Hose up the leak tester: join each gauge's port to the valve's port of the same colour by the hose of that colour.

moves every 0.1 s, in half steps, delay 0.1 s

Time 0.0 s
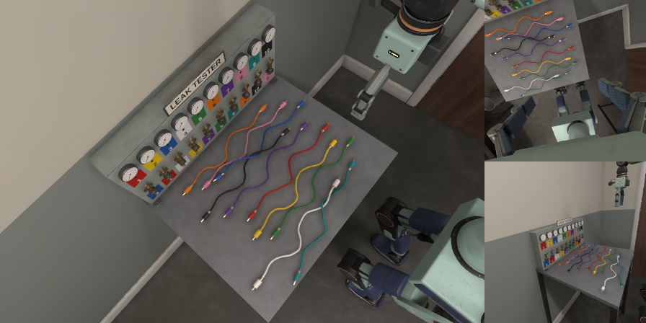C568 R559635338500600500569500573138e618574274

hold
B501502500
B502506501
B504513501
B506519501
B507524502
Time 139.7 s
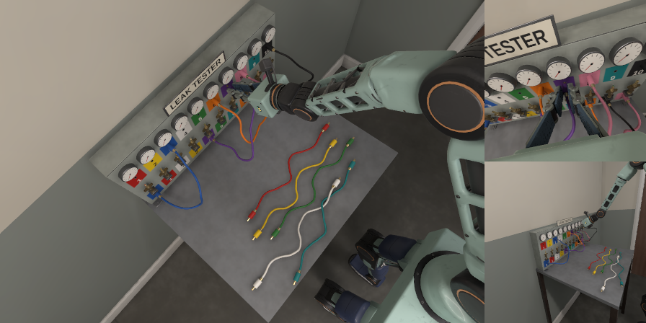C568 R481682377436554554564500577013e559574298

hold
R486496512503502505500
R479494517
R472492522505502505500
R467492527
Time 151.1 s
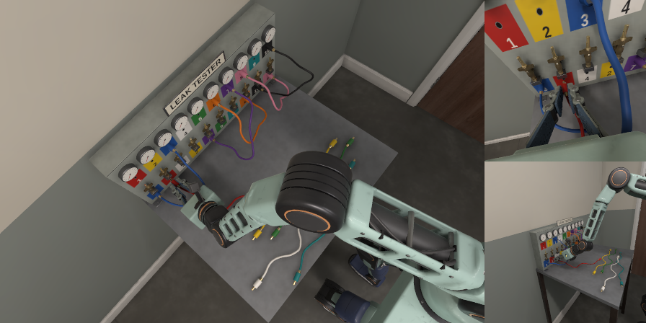C568 R432717318436551558567499575013e516603277

R490500511
R490498511
R490498511502500502500
R490496512
R490494512
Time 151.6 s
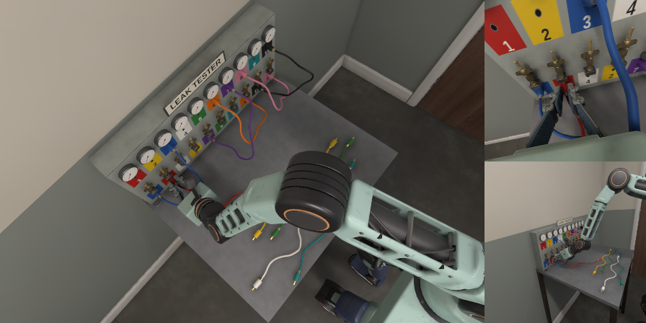C568 R429717320437552557567499575013e516603277

hold
hold
R488494512503500505500
R481492519505502505500
R476490524505502505500
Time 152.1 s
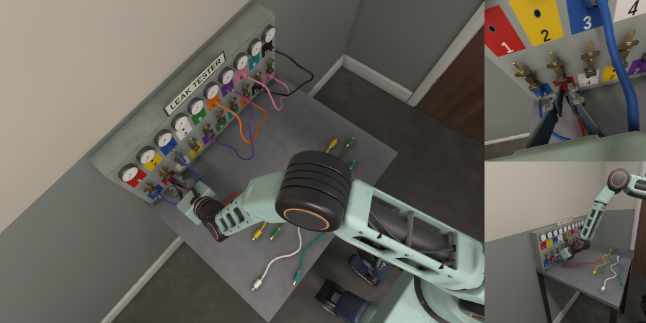C568 R429717321437552557567499575013e516604278

R471486530507500507500
R472484532
R470484532
R470484534
R472486532
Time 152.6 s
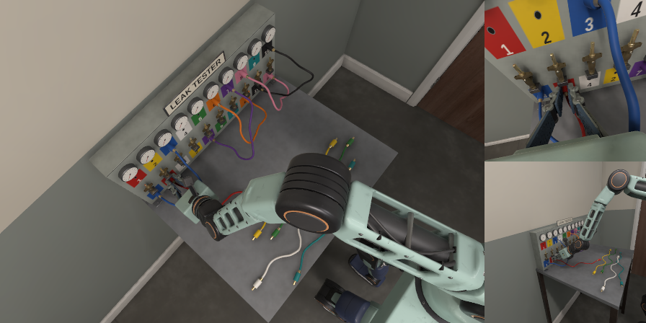C568 R428717321437552557567499575013e515605278

R482490521505500505500
R490496511504500503500
R497500504502502500500
R502502498500502500500
R502502498498500500500
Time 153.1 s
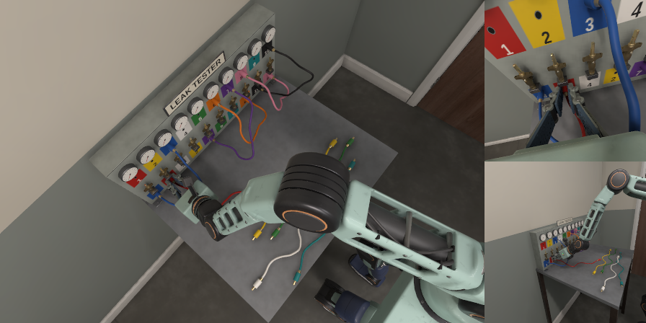C568 R428717321437552558567499574013e515604277

hold
hold
R502504498500500498516
hold
R502502498
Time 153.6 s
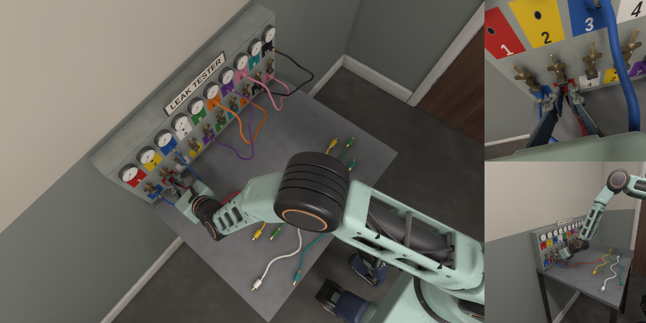C568 R428717321437552557567499574015e515604277

hold
R502498498
R508492491
R515482482
R522464475
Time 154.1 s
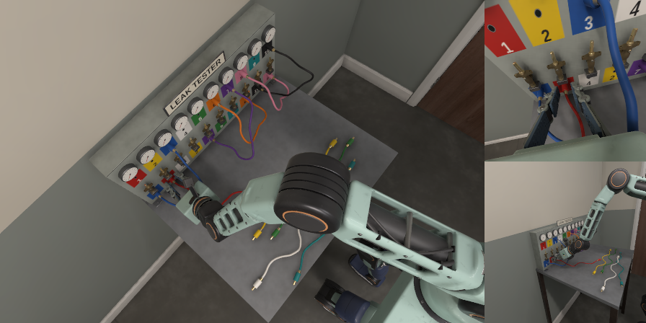C568 R429717320437553557567499575029e516603277

R523448471
R519438469
R515438468e528444480
R516440466
R520442465
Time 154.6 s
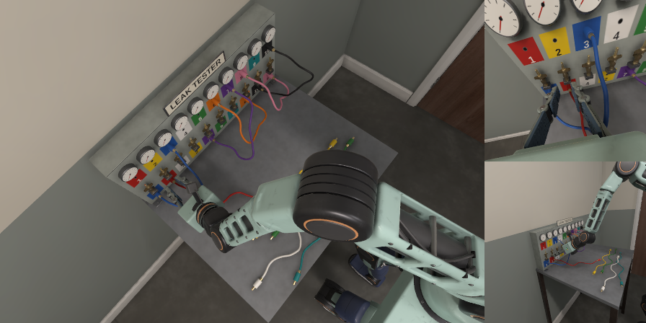C568 R434703313437553557566499575029e522590272

R525448460
R532456457
R538464456
R544468457500502500500
R548474455
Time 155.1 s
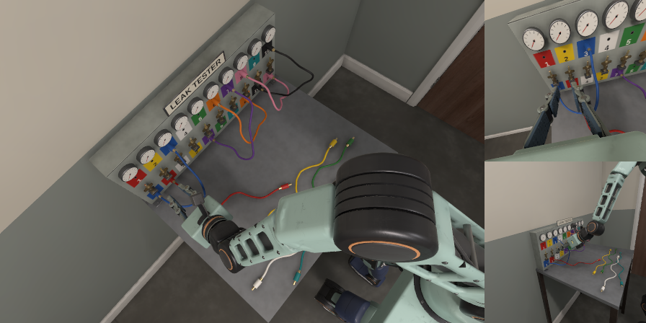C568 R442690302437553557567499575029e530577265

R552482456500504500500
R565500464500512500500
R579518475500520500500
R594534496498530498500
R607544516498536498500e480518499
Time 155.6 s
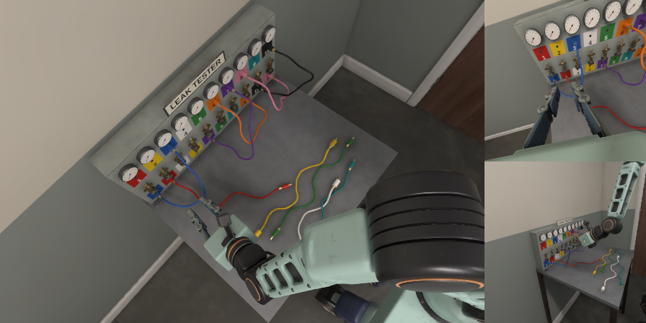C568 R459688291442553562573499569029e534571258

R617548530498540498500
R618550536498540498500
R616548536498540498500
R616546536498540500500
R618546534498540500500
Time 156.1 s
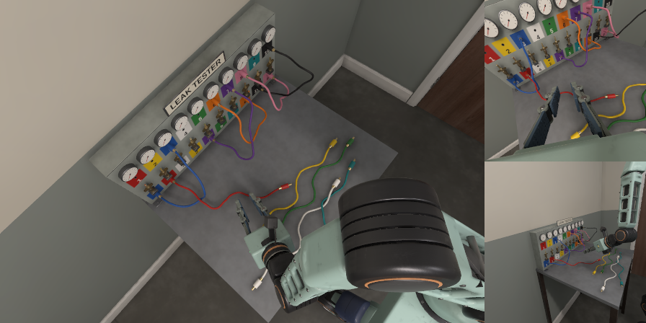C568 R489700298466554577591499540029e528576259

R616546532498540498500
R608544530500538498500
R599544527498534498500e476542533
R563542523498522500500
R525536518
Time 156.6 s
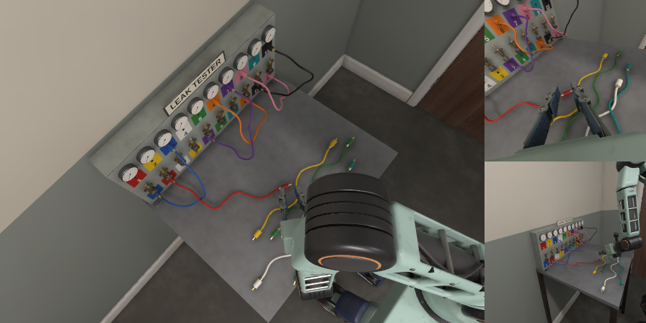C568 R519712306495555583600499507029e521586264

R505522509500502500500
hold
R500500500
hold
R498500500500502498500
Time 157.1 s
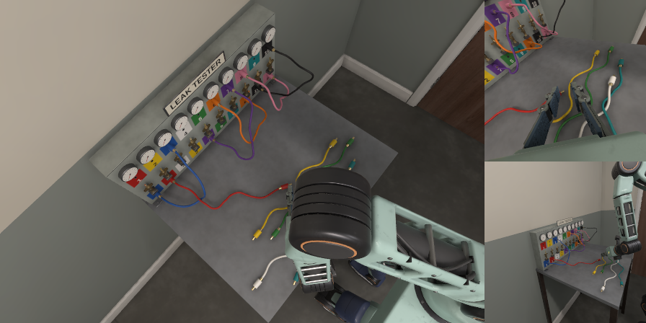C568 R522716309498556583600500503029e519591267

R492500501500510498500
R482500501500520500500
R471500501500534500500
R464500500500544500500
R459500501500550500500
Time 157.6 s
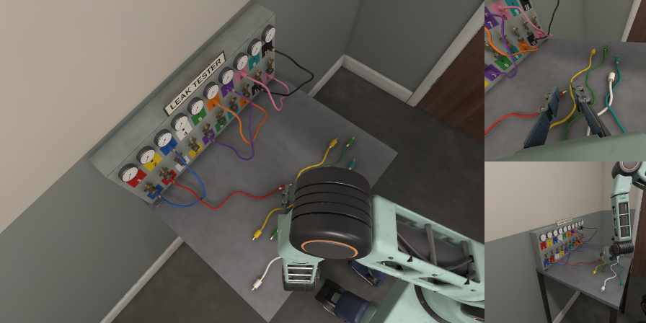C568 R519716309510555583599499488029e518592267

R457500501500550500500
R461502502500548500500
R465500502500544500500
R473500502500532500500
R482500501500520500500
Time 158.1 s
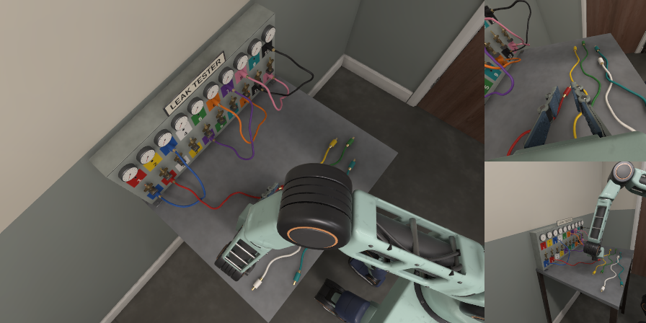C568 R508717310546555570584499446029e515600272

R492500501500510500500
hold
hold
hold
R501502504500510502500
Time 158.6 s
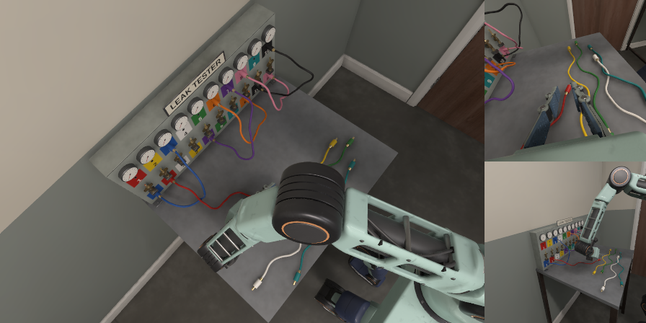C568 R506717310553555565578498437029e514603273

R503502509499522504500
R505504517497534506500
R507508519495544505500
R510512522495548505500
R513520520497548508500
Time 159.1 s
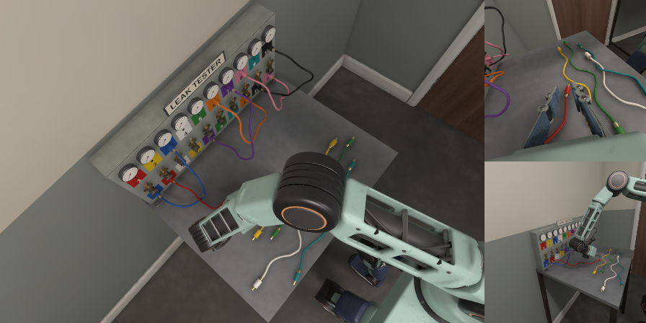C568 R507717312565558549561499421029e515607279

R513534516499540506500
R512544514499530504500
R507540507500516502500
R502528502
R500514500
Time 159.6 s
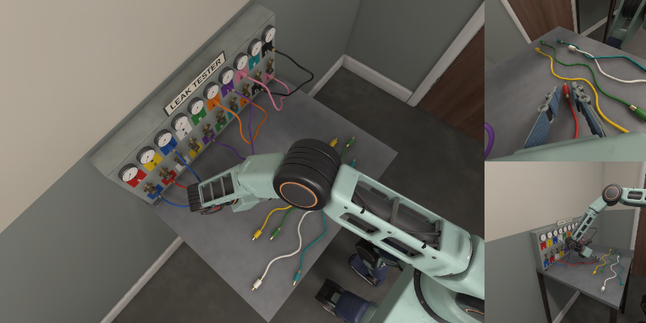C568 R510726317575561525532500405029e516618289

hold
hold
R500500500500500500471
hold
hold
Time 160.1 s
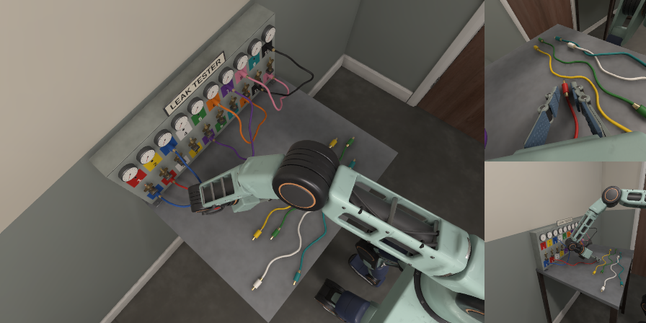C568 R510728316575562525532500405029e516620289

hold
hold
hold
hold
hold
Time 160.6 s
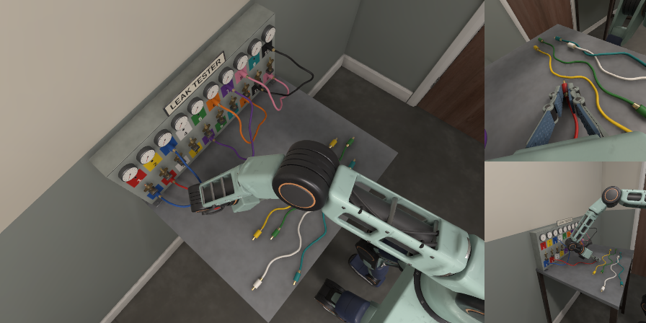C568 R510728316575562525532500405014e516620289

R500488500
R498464500500498500500
R488438496502488498500
R473420491503470494500
R458418485504456490500
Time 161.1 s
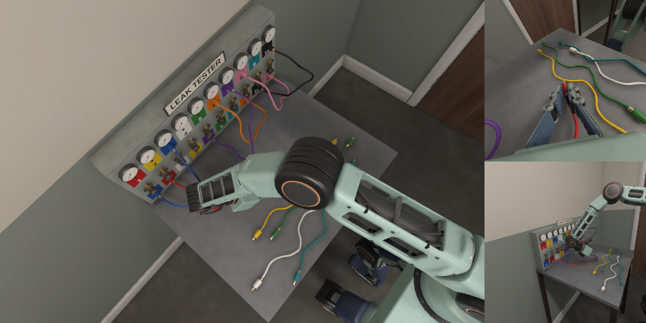C568 R509721316574561528536500407013e517614288

R450428482506448489500
R445438479508446489500
R441444476508444491500
R439446476507444495500
R437446475505444497500
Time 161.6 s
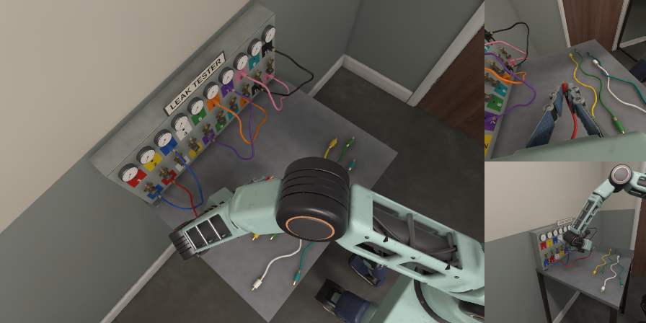C568 R496702311557553563574500433013e515600273

R435446475505444497500
R433450475502446498500
R431452474502446500500
R429452474500444500500
R427456474498444500500
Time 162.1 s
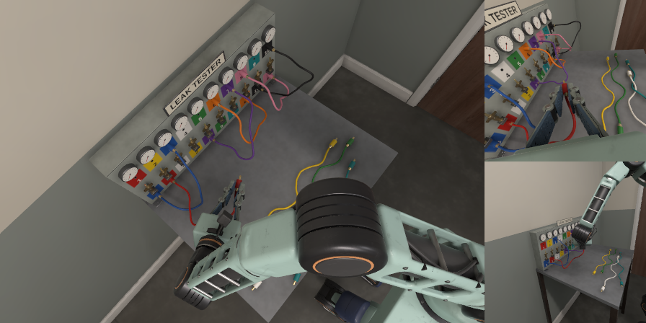C568 R478688305518550584598500479013e520587262

R427458476496446499500
R422462479496444499500
R422466479494444499500
R420470479492446499500
R418474480490446496500
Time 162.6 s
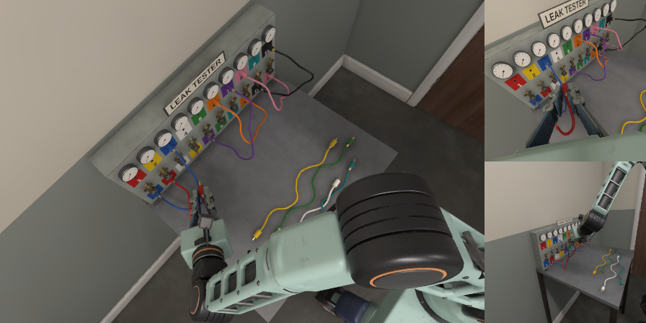C568 R457677298475553581595499531013e530574260

R413480487491446494500
R409490497491448494500
R413506514492458497500
R425528534494476499500
R437538546
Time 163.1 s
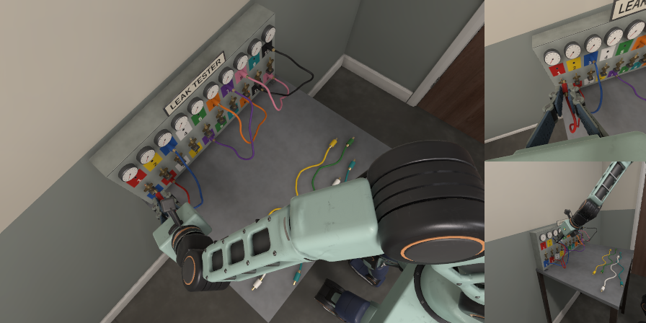C568 R434674296446561558572498570013e536571266

R448536546
R461526538
R473516530
R485508520
R494502509500500500500
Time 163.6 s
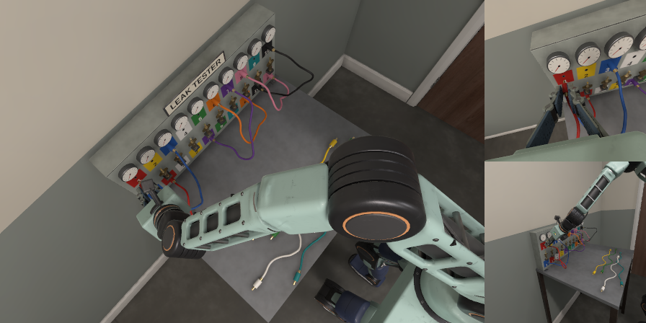C568 R421681306443562555569499573013e528581272

hold
hold
hold
R497502504500502500500
R495502507
R492500509
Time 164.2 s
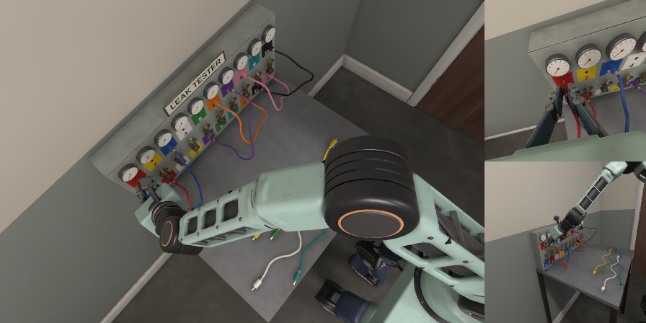C568 R420682307443562555569499572013e527582272

R490498511
R489498514502500502500e496510510
R487496518504500503500e496510510
hold
R496496513502502502500
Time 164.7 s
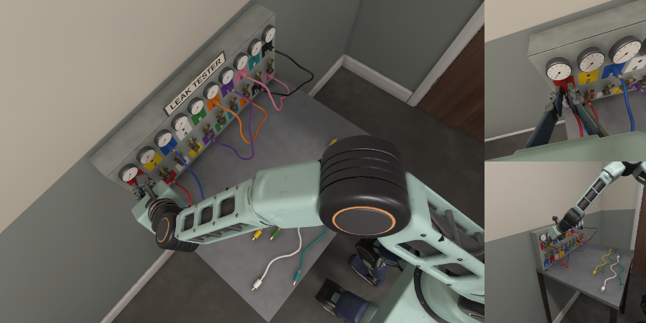C568 R418682309443561555569499573013e526584273

hold
hold
R491494519504500503500
R484492526
R476490533505500505500
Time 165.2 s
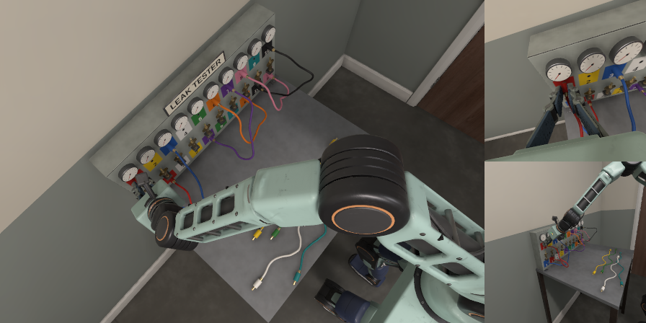C568 R418682309443561554568499573013e526584274

R471488540507500507500
R471488540509502510500
R471486542
hold
R471486538
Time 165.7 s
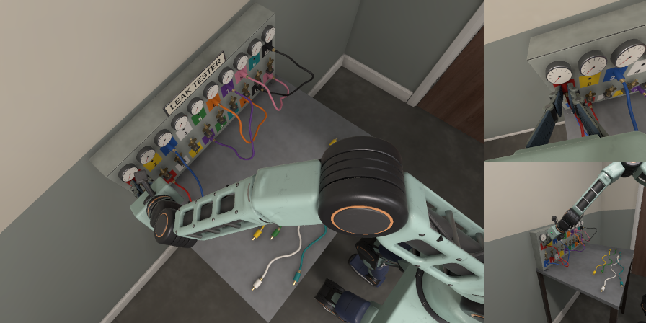C568 R417682311442561554568499573014e526586274

R484492524505502505500
R497496508502502502500
R504500499500502500500
R509502493500500498500
R509504493
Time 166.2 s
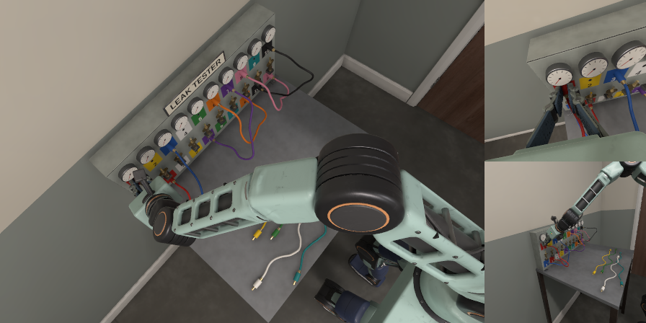C568 R416682311442561554568499573013e526585274

R509504493498502498500
hold
hold
R505502497498500500515
R502502500500500500500
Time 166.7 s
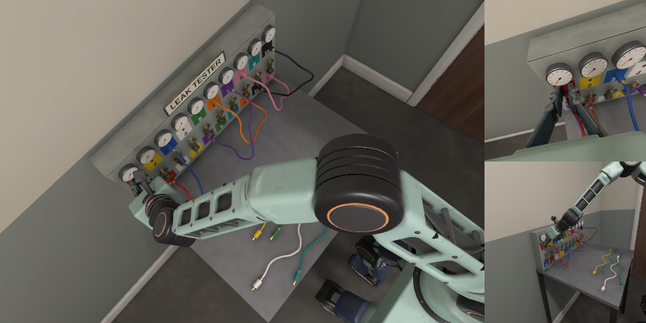C568 R416682311442561555568499573013e526585274

R498498502
R498498502
R510494491
R521486481
R536472469502498502500
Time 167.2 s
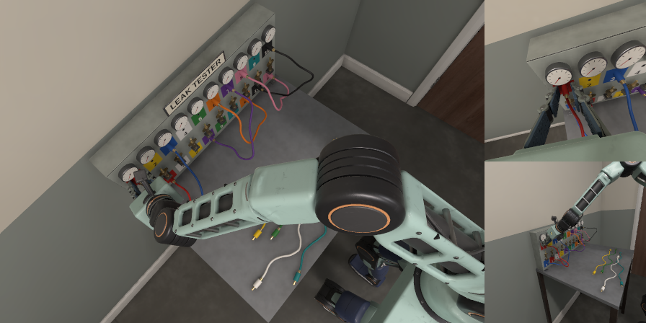C568 R417681311442560555568499573029e526584274

R550466466505492505500
R568476471510484512500e552452505
R579494479513474516500e555464525
R582508481513468518500e552478543
R585514478513464518500e547492557
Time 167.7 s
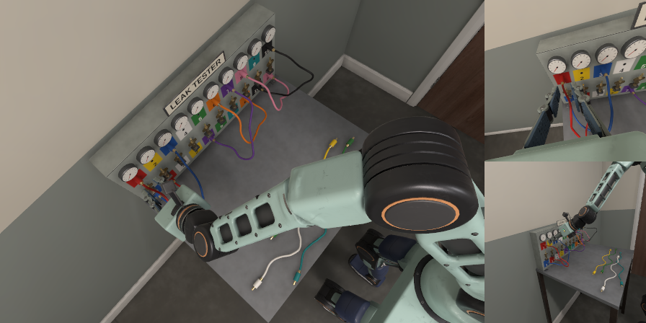C568 R432675303431551551559499581029e538573274

R581516477509464518500
R576520480506466515500
R570524483504468513500
R570528483503468509500
R580540483501464506500
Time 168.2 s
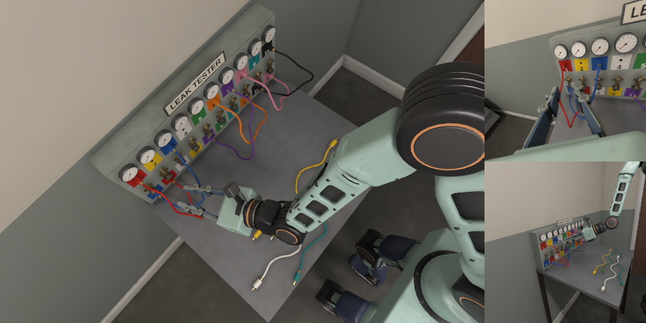C568 R453680297412536529531499595029e549574289

R594552481499458504500
R600562482500452498500
R604572483501450494500
R604578483502450486500
R606582485504450478500
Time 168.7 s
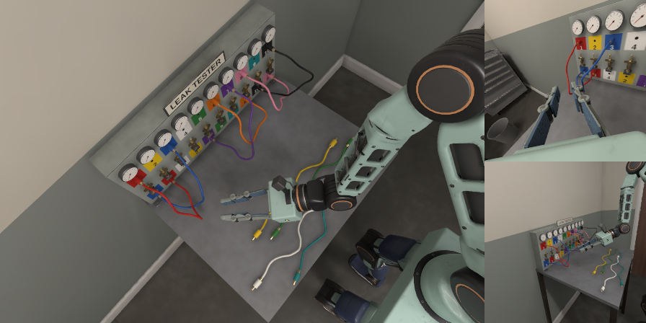C568 R478693291407535493492500600029e562584309

R599580488506454475500
R591578489511458473500
R556566491510472479500
R517554495506486487500
R498534498
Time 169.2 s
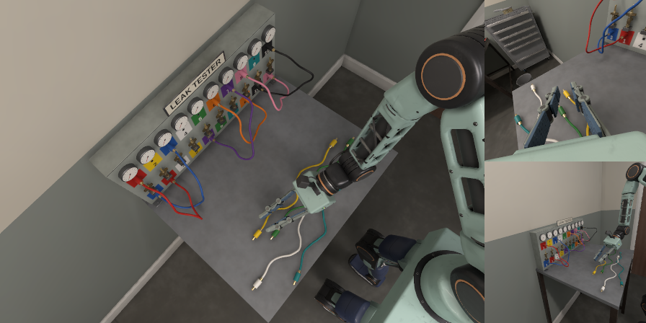C568 R502713287424553463456500590029e567588314

hold
hold
hold
R492502501500490500500
R484506497500478500500
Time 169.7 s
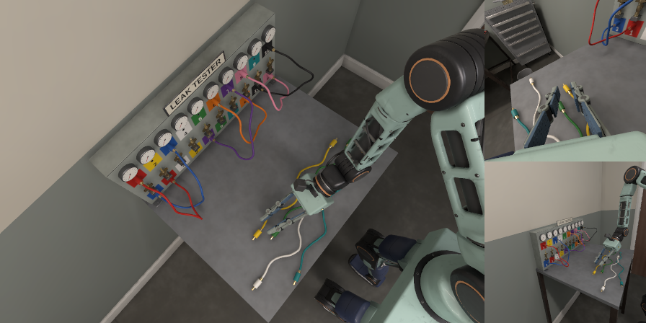C568 R501717287426556462454500589029e565591315

R475514494500464500500
R471522491500456500500
R473536491500464498500
R481548493500476498500
R489542494500488500500
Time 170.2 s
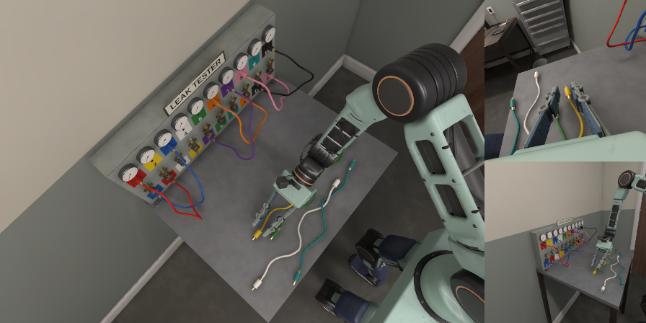C568 R496722285441556441429501571029e554598315

R496528497
R500514500
hold
hold
R500502502502500500472
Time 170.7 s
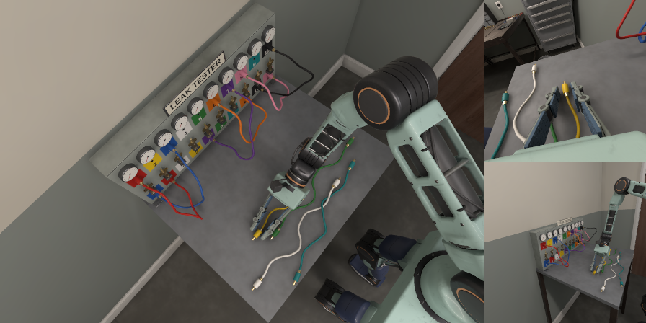C568 R494728284445555438425501567029e551604316

hold
hold
hold
hold
hold
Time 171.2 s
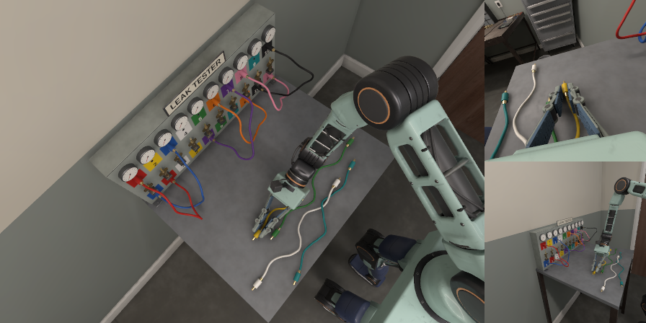C568 R494729284445556438425500566014e551604316

hold
hold
R500488500
R500464500500502498500
R492448513502512498500
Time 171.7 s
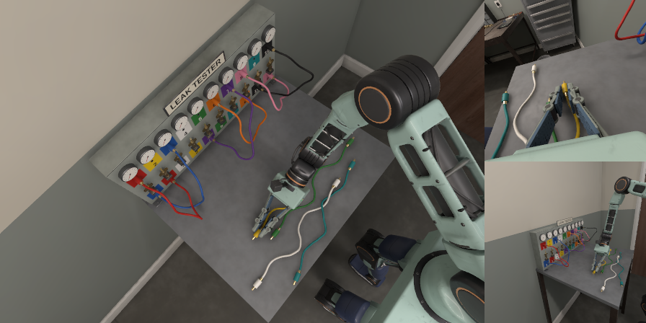C568 R494727284445556438426500567013e551603316

R478448533505530495500
R467462551505546493500
R463478561505552493500
R465492565505554493500
R464496567503556494500
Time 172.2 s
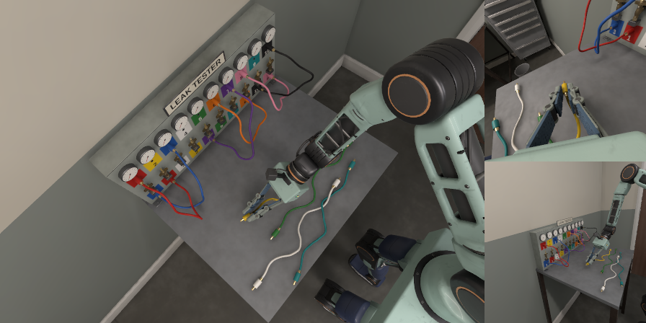C568 R487717296431562463453500588013e556590311

R463498565501556496500
R462500567501556496500
R459500564500556498500
R457500562502558502500
R456500559503558505500
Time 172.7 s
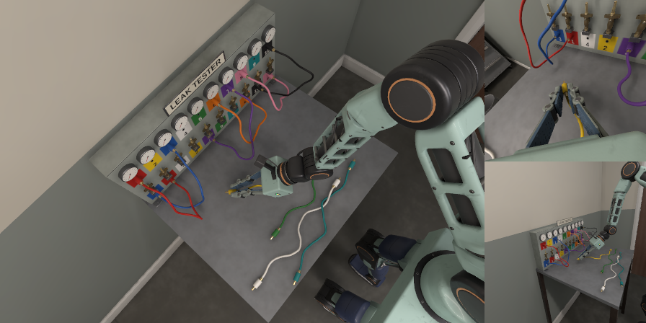C568 R476717314424564502503501600013e554587307

R454500559503556507500
R450498558505556509500
R450496556507556509500
R448498556509552510500
R441500561509544510500
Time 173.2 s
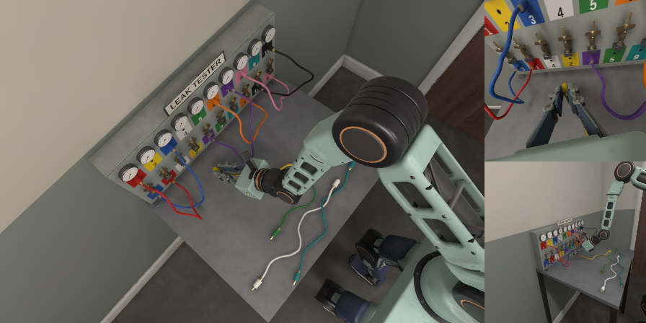C568 R464717329431559542551499586013e537590296

R441502559507532507500
R452502545503516505500
R469500527
R486500512
hold
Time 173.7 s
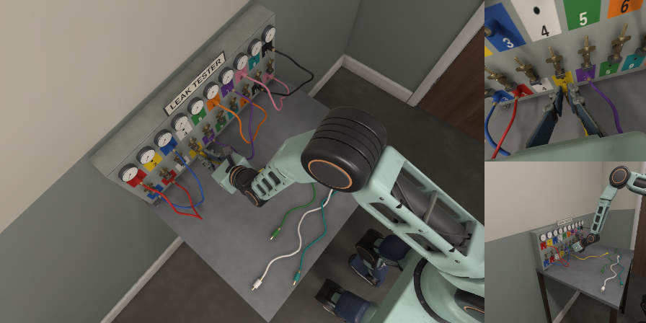C568 R453717341438554557567499574013e527597290

hold
R493498503
R489498506502500500500
R489498506
R491500507
R490498511
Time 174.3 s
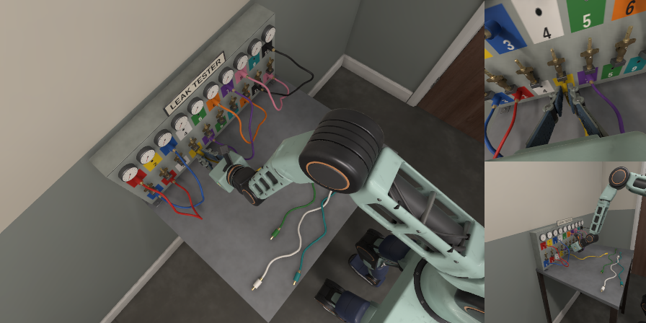C568 R451717342438553557567499574013e526598290

R488496512502498502500
R488494510
R490494509504500503500
hold
hold
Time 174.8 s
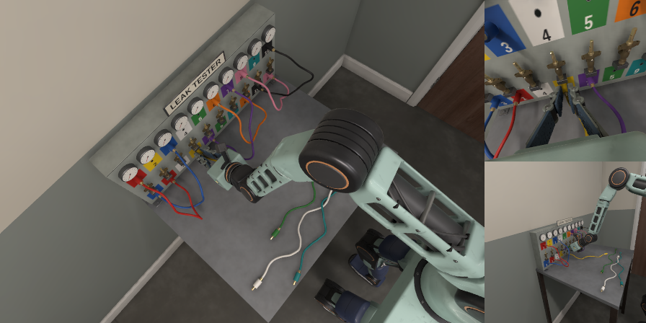C568 R450717343438553557567499575013e526599290

R488492512503500505500
R481492517
R474488524505500505500
R469486527507500507500
R471484530
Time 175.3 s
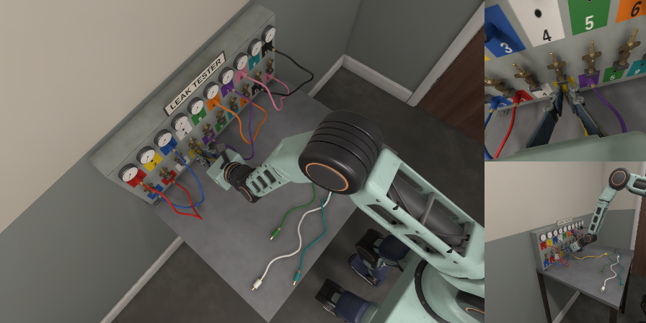C568 R449717344438553557567498574013e525600290

R471484530507500509500
R471484530
R471484528
R481490519505502505500
R490494511502502502500
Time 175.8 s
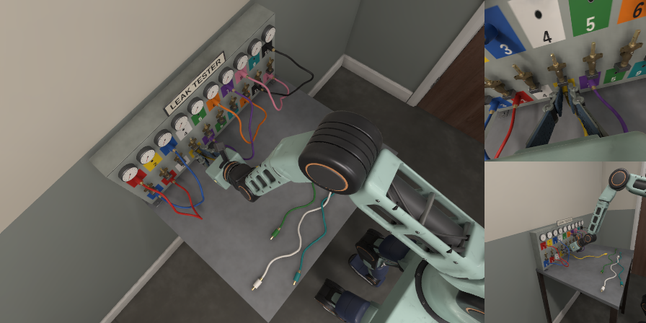C568 R448717344437553557567498575013e525600291

R495498503500500502500
R500500500500500500500
R502500498
hold
hold
R502500498500500500516
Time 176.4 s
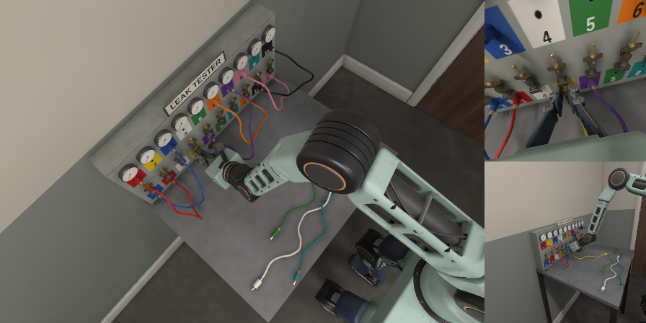C568 R448717344438553557567498574013e525599290

hold
hold
hold
hold
hold
